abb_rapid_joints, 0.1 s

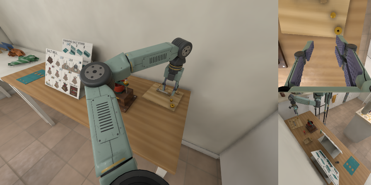R joints -30 110 82 94 74 95 -36, 728 -173 146, 7 1 -100, -50 -87 -4, 48. Torso joints 614. Base. Camera 241 1 533, 76 1 -64, 1 -100 0
MoveAbsJ [-29.8,109.5,81.8,93.5,73.9,95.3,-35.9], vmax, fine, tool0;
g_MoveTo 48.2;
Set_torso [614.2];
Set_base [0.0,0.0,0.0];

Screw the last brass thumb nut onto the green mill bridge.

MoveAbsJ [-25.9,107.0,84.7,92.8,73.9,93.8,-39.4], vmax, fine, tool0;
Set_base [-0.1,0.0,0.0];
